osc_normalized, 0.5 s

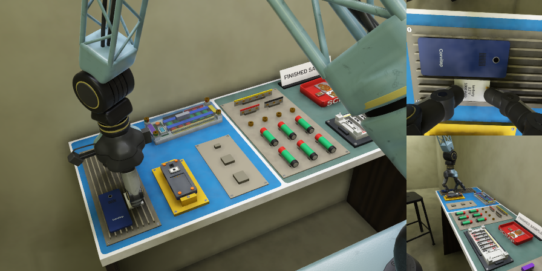R 625 226 34, 1 0 -100, 100 -1 1, 26, tips 0 -26 176, 30 115 165, 0 23 178, -30 115 165. Base. Camera -24 287 670, 73 -28 -62, -40 -91 -7

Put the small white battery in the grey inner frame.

[0.001, 0.002, 0.061, 0.000, 0.000, 0.000, 0.86, 0.000, 0.000, 0.000, 0.000, -0.054, 0.032, 0.000, 0.000, 0.000, 0.000, -0.070, 0.041, 0.000, 0.000, 0.000]
